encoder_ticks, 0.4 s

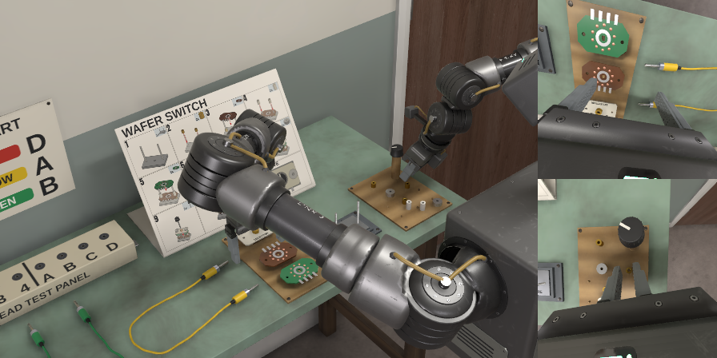R joints 98 36 -107 111 -63 -21 -30, 578 -215 51, 42 10 -90, 21 -98 -1, 20. L joints 109 24 -121 91 -67 17 154, 570 227 76, 0 0 -100, 4 100 0, 100. Torso joints 669. Base. Camera -419 842 1120, 67 -44 -60, -58 -81 -6
3163,2458,827,3315,1329,1808,1707,20,3289,2325,677,3088,1286,2241,3796,100,669,0,0,2048

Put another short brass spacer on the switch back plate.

3159,2458,827,3314,1332,1804,1704,20,3289,2325,677,3088,1286,2241,3796,100,669,0,0,2048
